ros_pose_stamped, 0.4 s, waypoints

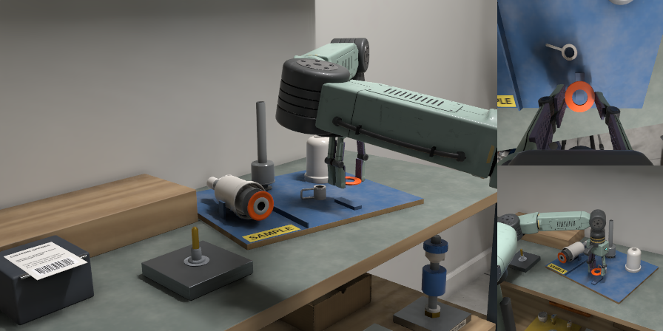R 654 -349 78, 0 0 -100, -51 -86 0, 49. Camera 247 769 421, 48 -84 -26, -87 -49 -4
pose: {position: {x: 0.6538, y: -0.3488, z: 0.0783}, orientation: {x: 0.965, y: -0.262, z: -0.001, w: 0.001}}
gripper: {position: 0.0491}

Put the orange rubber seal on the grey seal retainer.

pose: {position: {x: 0.6655, y: -0.3103, z: 0.1063}, orientation: {x: 0.976, y: -0.218, z: -0.001, w: 0.001}}
gripper: {position: 0.0464}
